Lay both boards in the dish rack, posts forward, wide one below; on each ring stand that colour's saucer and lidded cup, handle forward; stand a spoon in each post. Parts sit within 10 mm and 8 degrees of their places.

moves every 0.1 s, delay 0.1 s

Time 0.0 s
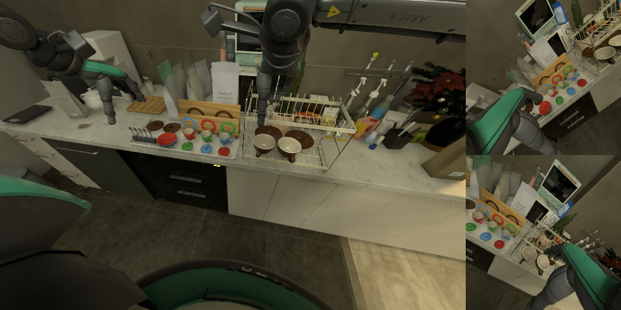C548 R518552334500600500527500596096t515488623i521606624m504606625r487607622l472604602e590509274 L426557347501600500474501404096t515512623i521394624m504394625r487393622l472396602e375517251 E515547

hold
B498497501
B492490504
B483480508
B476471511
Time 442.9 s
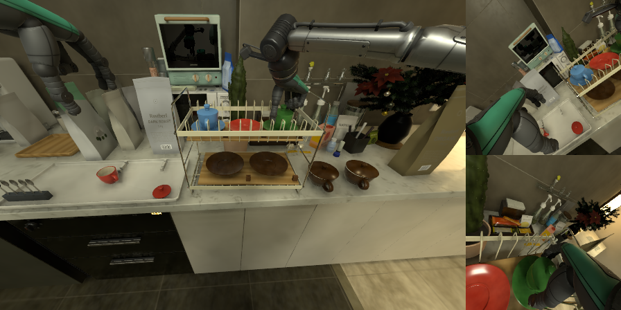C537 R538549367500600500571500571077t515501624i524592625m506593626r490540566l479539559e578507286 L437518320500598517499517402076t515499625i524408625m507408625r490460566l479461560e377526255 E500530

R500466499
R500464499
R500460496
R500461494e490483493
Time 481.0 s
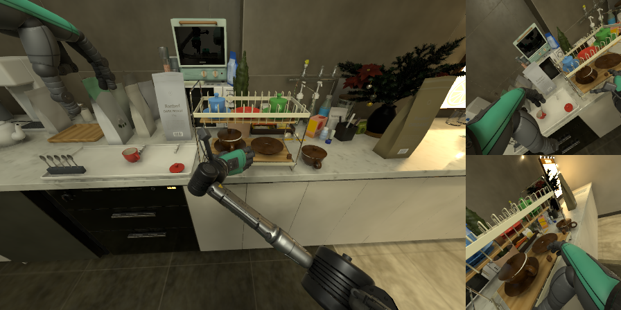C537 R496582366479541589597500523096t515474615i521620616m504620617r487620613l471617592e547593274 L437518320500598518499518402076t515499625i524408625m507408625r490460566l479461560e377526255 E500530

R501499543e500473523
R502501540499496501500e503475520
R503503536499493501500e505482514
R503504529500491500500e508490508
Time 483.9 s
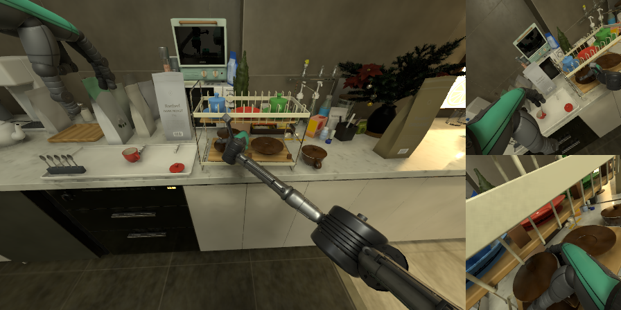C537 R497587400452541577585500553096t514485619i521605624m504600625r487599622l472599605e554578286 L437518320500598518499518402076t515499625i524408625m507408625r490460566l479461560e377526255 E500530

hold
Rt503529507
Rt504530508
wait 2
R501494501t505530509i498476505
R501488500
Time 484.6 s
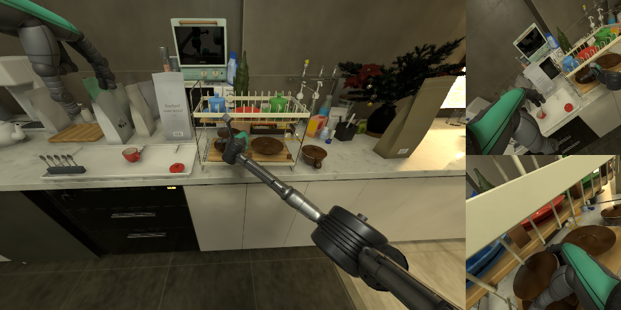C537 R497587400452541577585500553096t513484617i522606623m504601625r487599622l472599605e554578286 L437518320500598518499518402076t515499625i524408625m507408625r490460566l479461560e377526255 E500530

R500484496501503500500
R498485489501507500500
R498487484500510500500
R498490480500510500500e495501499
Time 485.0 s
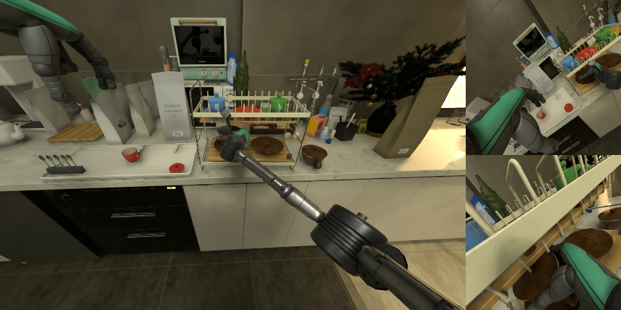C537 R498583398455541579587500549096t514485619i521605624m503599625r487599622l472599605e553578286 L437518320500598517499517402076t515499625i524408625m507408625r490460566l479461560e377526254 E500530

R499493468500507500500t505529507i498476504m501483500e504509494
R499495454500504500500e513517488
R500496445e517522484
R499496442t504528508e517521483
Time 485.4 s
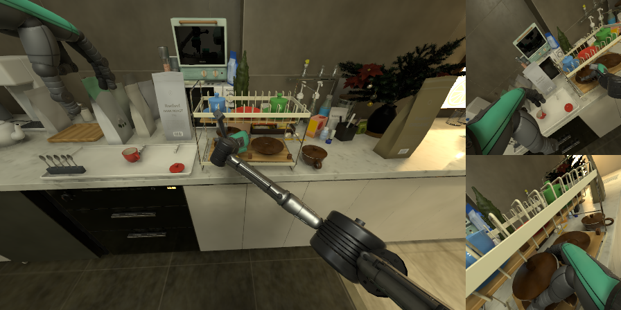C537 R498580386464541584592500540096t515484618i520605624m503599626r487599622l472599605e554582283 L437518320500598517499517402076t515499625i524408625m507408625r490460566l479461560e377526254 E500530

R499497442e515519483
R499497445e513516484
R499498455e509512487
R499498467t502527504e506508491
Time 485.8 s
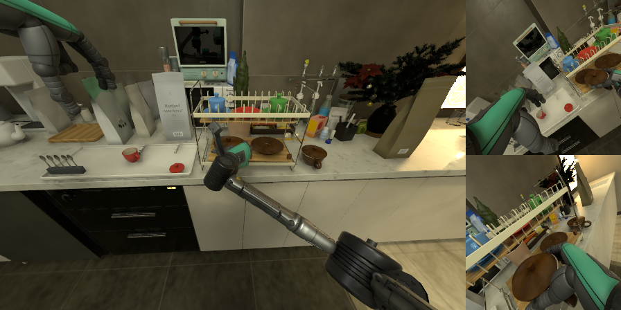C537 R497579364464541584592500539096t516487621i520603625m503597626r487599622l472599605e560589277 L437518320500598517499517402076t515499625i524408625m507408625r490460566l479461560e377526254 E500530

R500499482
R500499493t502532504i500471501m502476496r500498500l500499501
Rt501540504i500468500m502475496r500493500l500494503
Rt499541503r500488500l500489504
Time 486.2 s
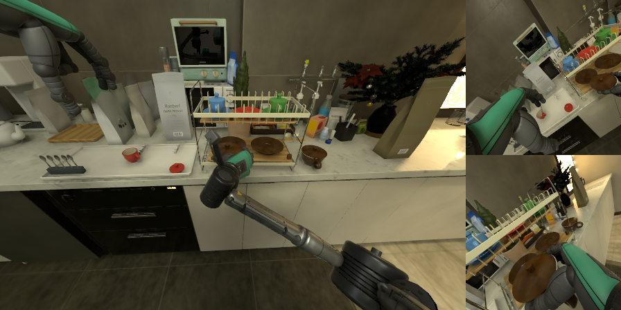C537 R497579355464541584592500539093t518489623i520599625m503594626r487598622l472599605e562592274 L437518320500598517499517402076t515499625i524408625m507408625r490460566l479461560e377526254 E500530

R500499499t498543504i500473500m502479497
hold
Rt500543504r500494500
hold
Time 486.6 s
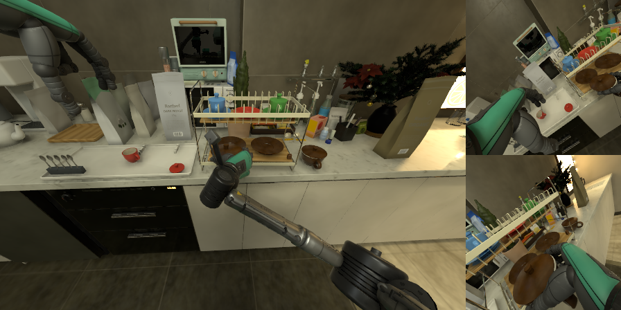C537 R497579355464541584592500539093t514487622i520597625m503593626r487589622l472588609e562592274 L437518320500598517499517402076t515499625i524408625m507408625r490460566l479461560e377526254 E500530

Rt501542504m502478497
R500499506501501500500
R501499519503501500500
R502500534505501501500
R503501544506501501500e495490511
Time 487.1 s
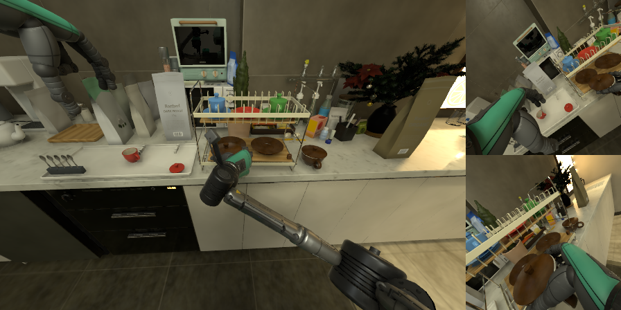C537 R497579358465540585592500539093t514487622i521596625m504593626r487588622l472588609e561591275 L437518320500598517499517402076t515499625i524408625m507408625r490460566l479461560e377526255 E500530

R503501549507501501500e493486514
R503501551507501501500e490485514
R503500550507501501500t502542504e486485513
R503501548507501501500e484484513
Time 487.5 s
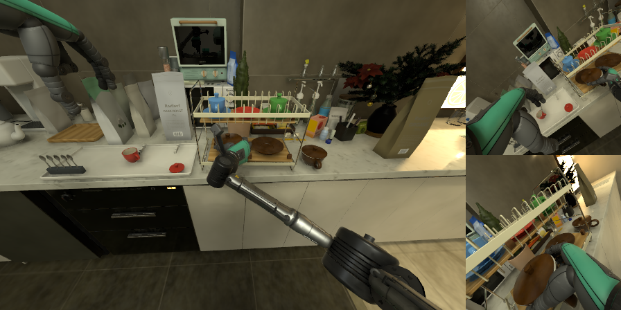C537 R498580377466532588593497537093t514487622i521596625m504593626r487588622l472588609e558586280 L437518320500598517499517402076t515499625i524408625m507408625r490460566l479461560e377526254 E500530

R503503542e484484512
R502506533503500501500e485486509
R501507522e488491506
R500509512501500500500e491495503
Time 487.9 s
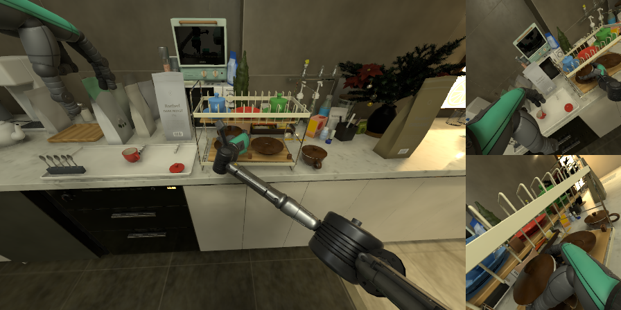C537 R499582395466526590593496536093t514487622i521597625m504593626r487588622l472588609e552580284 L437518320500598517499517402076t515499625i524408625m507408625r490460566l479461560e377526254 E500530

R501508506
hold
Rt503542505i499473500m501478498
hold
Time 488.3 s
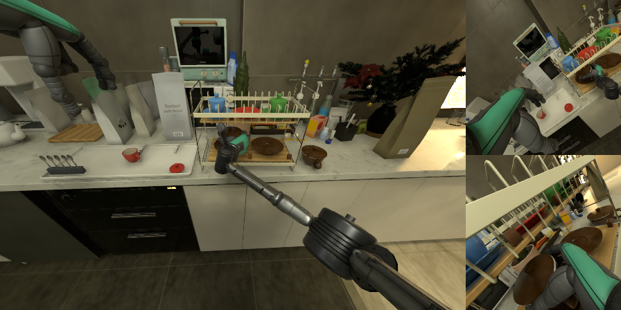C537 R499585399466525591593495536093t514487622i521596625m504593626r487588622l472588609e549579285 L437519320500598517499517402076t515499625i524408625m507408625r490460566l479461560e377526254 E500530

R500499499
hold
R500501499
R500502499
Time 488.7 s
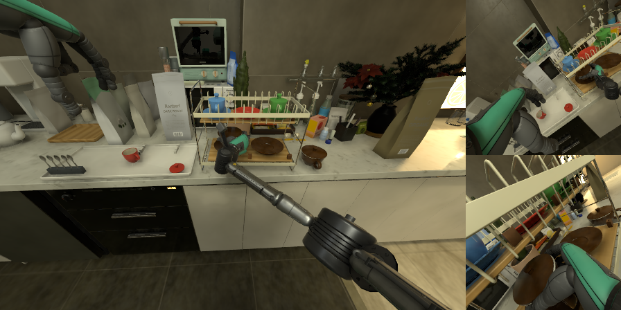C537 R499585399466525591593495536093t515486622i520596625m504592627r487588622l472588609e549579285 L437519320500598517499517402076t515499625i524408625m507408625r490460566l479461560e377526254 E500530

R500503499
R500502500
R500503500
R500503499
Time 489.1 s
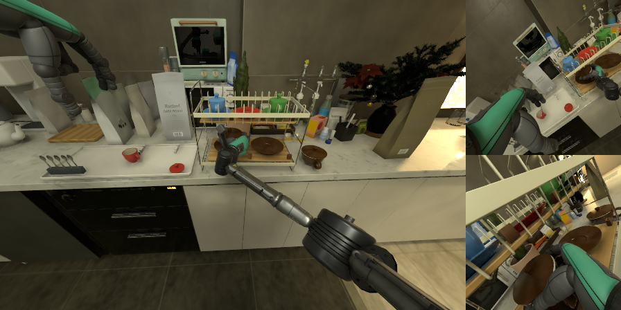C537 R499587399466525591593495536093t515486622i520596625m504592627r487588622l472588609e549579285 L437519320500598517499517402076t515499625i524408625m507408625r490460566l479461560e377526254 E500530

R500503499
R500498499
hold
Rt499542504i500474500m501479497
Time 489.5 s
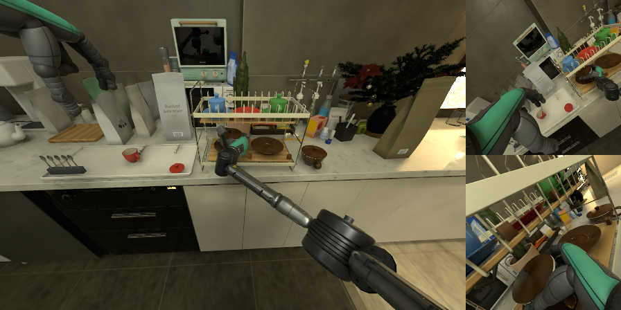C537 R499587399466525591593495536093t517486622i520596625m504592627r487587622l473588609e549580285 L437518320500598518499518402076t515499625i524408625m507408625r490460566l479461560e377526255 E500530

hold
hold
hold
hold
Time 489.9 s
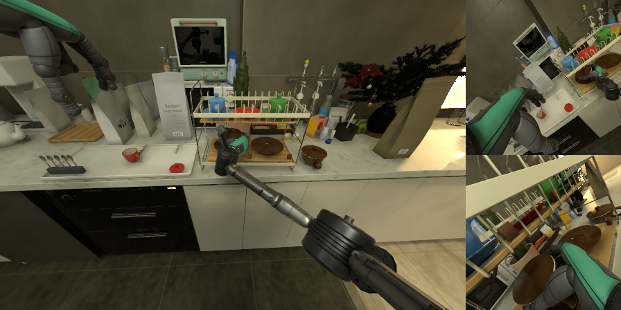C537 R499587399466525591593495536093t515487622i520596625m504592627r487587622l472588609e549580285 L437519320500598517499517402076t515499625i524408625m507408625r490460566l479461560e377526254 E500530

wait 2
R500499499t500529505i500482501m501485499r500497500
Rt500508502i500495501m500496500r500499500
Rt500499500i500501500m500501500r500501500l500501500
Rt500499499i500501500m500501500r500502500l500502500
Rt500499499i500502500m500502500r500502500l500502500
Rt500501499i500502500m500502500r500502500l500502499
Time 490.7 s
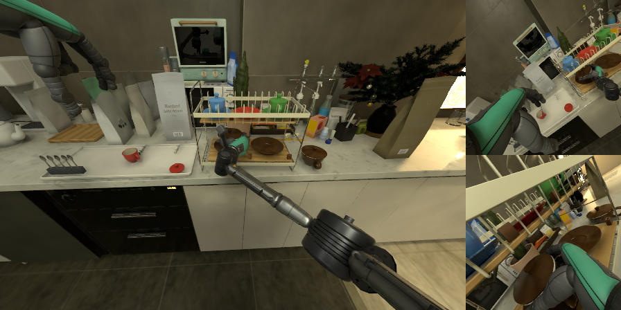C537 R499587399466525591593495536096t515481620i520599625m503595627r486590622l472590609e549580285 L437519320500598517499517402076t515499625i524408625m507408625r490460566l479461560e377526254 E500530

R501500500t500497498i500504500m500508500r501507500l500506497
Rt500490493i501516493m501521494r501520498l499514494
Rt500485491i501517491m501516494r501523494l499522488
R500500500t500492495i500511493m500513493r501515495l499521487
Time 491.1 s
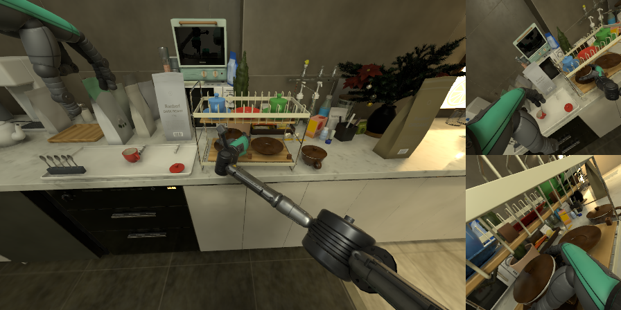C537 R499587399466525591593495536096t515478618i521608623m504606626r487600622l473594607e549580285 L437519320500598517499517402076t515499625i524408625m507408625r490460566l479461560e377526255 E500530

Ri500504496r500510495l499514490
Rl500505496
Rm500501499
Rr500501499
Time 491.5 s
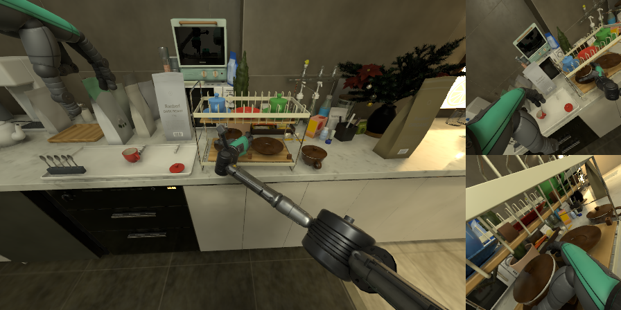C537 R499587399466525591593495536096t515470613i521618617m504618619r487618615l472615594e549580285 L437519320500598517499517402076t515499625i524408625m507408625r490460566l479461560e377526255 E500530

hold
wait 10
R500496488500503500500
R499492477500506500500
R498489469500508500500t500501500
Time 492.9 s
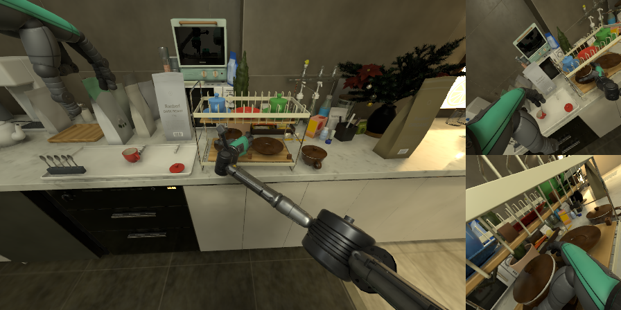C537 R499587397467525591594495535096t515470613i521618617m504618618r487619614l472615594e549580285 L437519320500598517499517402076t515499625i524408625m507408625r490460566l479461560e377526254 E500530

R498489466500509500500t500502501
R498491459500507500500t500504502e506512491
R498493453t501504503
R499496449
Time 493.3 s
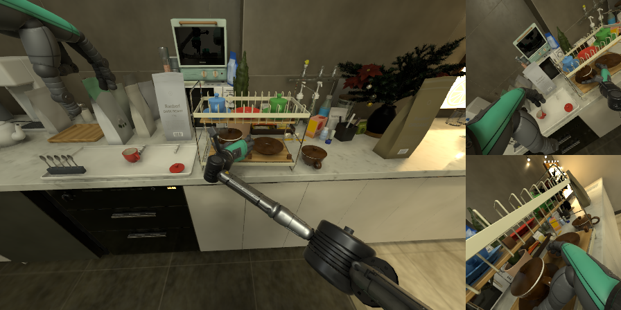C537 R499582384477525594597495525096t515473614i521618617m504618618r487619614l472615594e550585281 L437519320500598517499517402076t515499625i524408625m507408625r490460566l479461560e377526255 E500530

R499496447
R499497447e513516484
R499497450e512512486
R500498459e509509489
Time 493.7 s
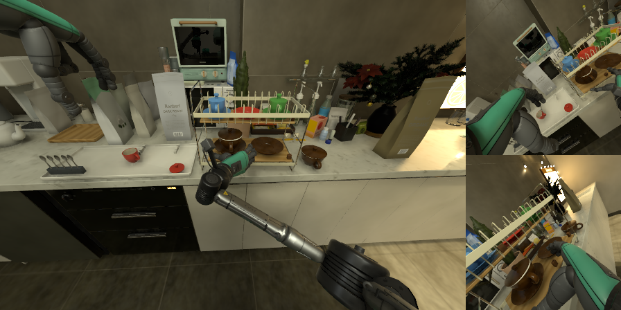C537 R498581363478526594597496524096t515475616i521618617m504618618r487619614l472615594e556592275 L437518320500598517499517402076t515499625i524408625m507408625r490460566l479461560e377526255 E500530

R500498470
R500500484
hold
hold
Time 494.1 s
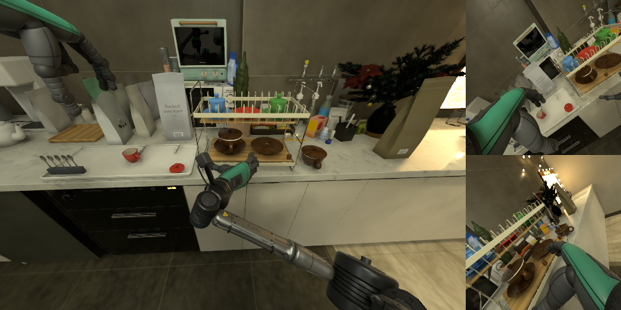C537 R498580351478525594597496524096t515475616i521618617m504618618r487619614l472615594e558595271 L437519320500598517499517402076t515499625i524408625m507408625r490460566l479461560e377527255 E500530

hold
hold
R515502502t500498498i500502498m500502498r500502499l500502498
R531505505499499500500e525506488
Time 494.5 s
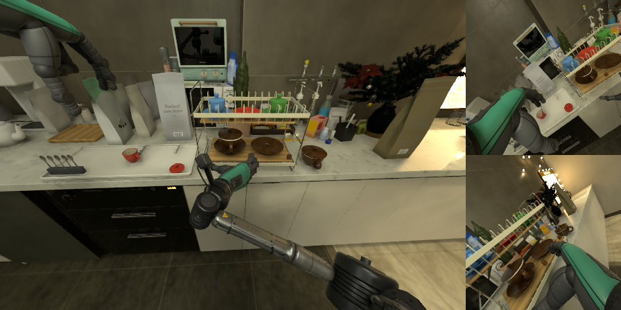C537 R498580351478525594597496524096t515475616i521618617m504618618r487619614l472615594e558595271 L437519320500598517499517402076t515499625i524408625m507408625r490460566l479461560e377527255 E500530

R546509507498498500500i500502499e537509480
R553510508498497500500
R557510509498498500500
R556510509498498500500e549493481
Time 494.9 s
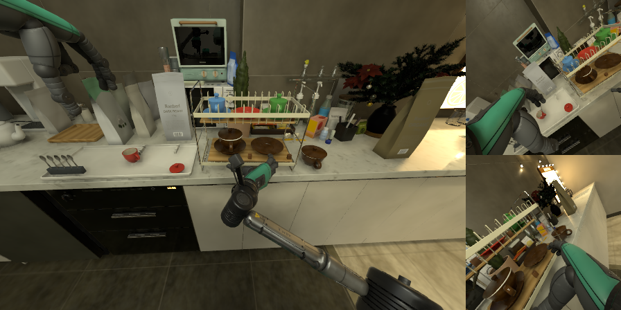C537 R517584353475528593596496527096t515474614i521620615m504620616r487621613l472616594e571598264 L437519320500598517499517402076t515499625i524408625m507408625r490460566l479461560e377526255 E500530

R555511509498498500500e548488481
R556510509498498500500e547485479
R556510509498498500500e544482478
R557511509498498500500e542479478
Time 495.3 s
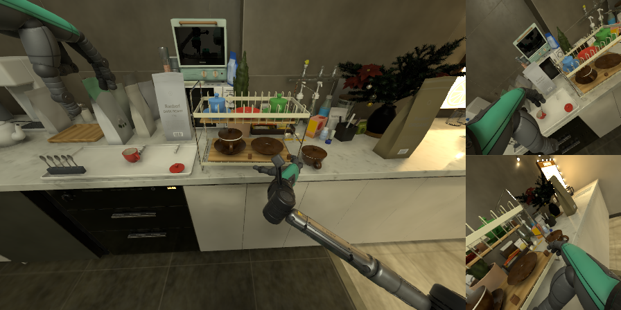C537 R539588357472530591595497530096t515474614i521620615m504620616r487621613l472616593e591594256 L437519320500598518499518402076t515499625i524408625m507408625r490460566l479461560e377526254 E500530

R557510509499498500500e539476478
R556510509498498500500e535475479
R556510509498498500500e528479478
R556511509498498500500e519488475
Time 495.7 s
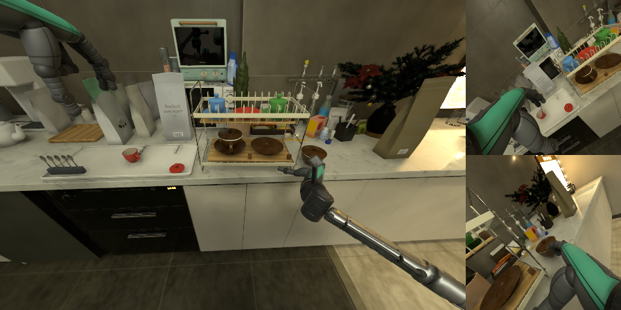C537 R561593360469532589594498534096t515474614i521620615m504620616r487621613l472616593e606584247 L437519320500598518499518402076t515499625i524408625m507408625r490460566l479461560e377526254 E500530

R556511509498497501500e512496474
R556510509e506501476
R556510509498498500500e506498482
R553509508e509490489
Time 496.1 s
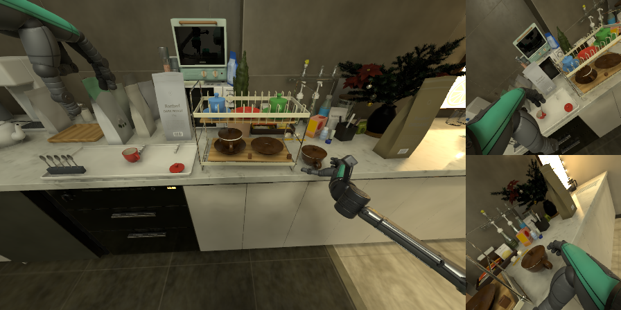C537 R583597364465534587593499537096t515474614i521620615m504620616r487621613l472616593e612581238 L437518320500598517499517402076t515499625i524408625m507408625r490460566l479461560e377527255 E500530

R543508507499498500500e509488494
R531505505499499500500e505494497
R516502502
R506501500
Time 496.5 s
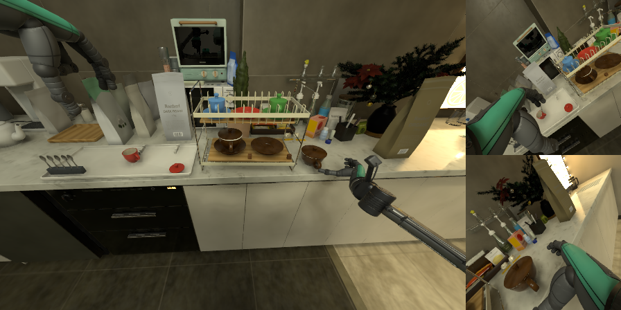C537 R599600366463536586592500540096t515474614i521620615m504620616r487621613l472616593e615578234 L437518320500598517499517402076t515499625i524408625m507408625r490460566l479461560e377526255 E500530

R500500500
hold
hold
hold
R498503511
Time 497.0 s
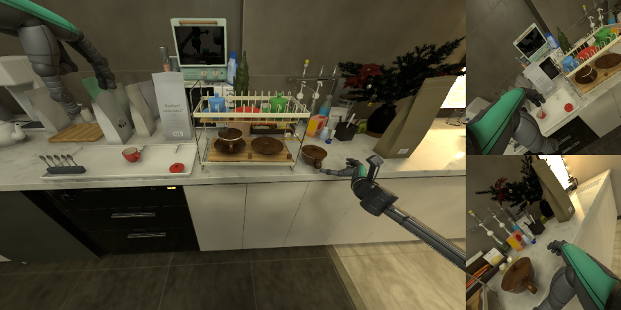C537 R600600366463536586592500539096t515474614i521620615m504620616r487621613l472616593e615578234 L437518320500598518499518402076t515499625i524408625m507408625r490460566l479461560e377526255 E500530

R496507524500501500500
R494509533500502500500
R493510535500502500500
R492508534
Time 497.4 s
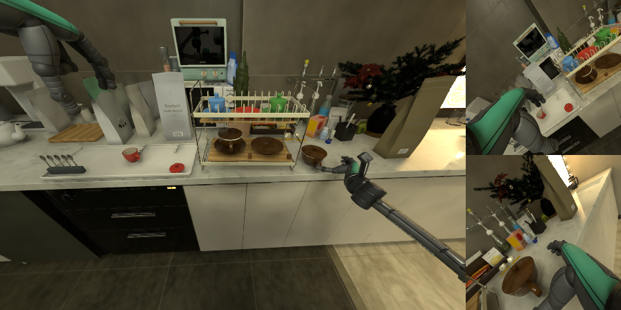C537 R599603374464536586592500538096t515474614i521620615m504620616r487621613l472616593e610583241 L437518320500598518499518402076t515499625i524408625m507408625r490460566l479461560e377526255 E500530

R491506531500501500500e479506530
R491504527e481503527
R491502525e482502524
R491503522e483502522
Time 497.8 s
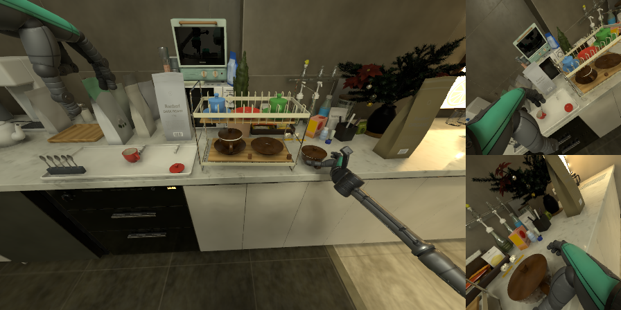C537 R596606387465536587593500537096t515474614i521620615m504620616r487621613l472616593e602586253 L437518320500598518499518402076t515499625i524408625m507408625r490460566l479461560e377526254 E500530

R492501519e486500519
R495501511
hold
hold
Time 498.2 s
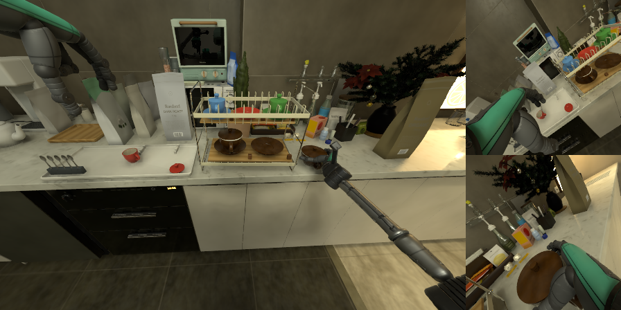C537 R593607394465536587593500537096t515473614i521620615m504620616r487621613l472616593e596587260 L437519320500598517499517402076t515499625i524408625m507408625r490460566l479461560e377527254 E500530

hold
hold
Rt500502502i500496503m500498502r500496502l500497503
Rt500508505i500491506m500492506r500491506l500492506
Rt500512507i500487508m500488508r500487508l500489508
